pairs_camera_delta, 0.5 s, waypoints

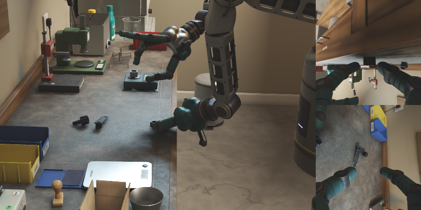R -53 -149 2143, -74 62 -25, -54 -78 -32, 60, tips 0 -46 231, 37 159 211, 0 42 234, -37 164 207. L 25 74 2071, -61 21 76, -72 24 -65, 43, tips 0 37 232, 37 -160 211, 0 -35 235, -37 -161 210. Camera 910, 2 -92 -39

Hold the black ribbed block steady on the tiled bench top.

R: position x=-77 y=+34 z=-33 rotation rx=+31.2 ry=-15.2 rz=-2.7 grip=+1 thumb thumb_x=+0 thumb_y=+0 thumb_z=+0 index index_x=+0 index_y=+7 index_z=-7 middle middle_x=+0 middle_y=+0 middle_z=+0 ring ring_x=+0 ring_y=+0 ring_z=+0 | L: position x=-1 y=+4 z=+0 rotation rx=+0.0 ry=+0.1 rz=-0.1 grip=+1 thumb thumb_x=+0 thumb_y=+1 thumb_z=+0 index index_x=+0 index_y=-6 index_z=-6 middle middle_x=+0 middle_y=+0 middle_z=-1 ring ring_x=+0 ring_y=-4 ring_z=-4
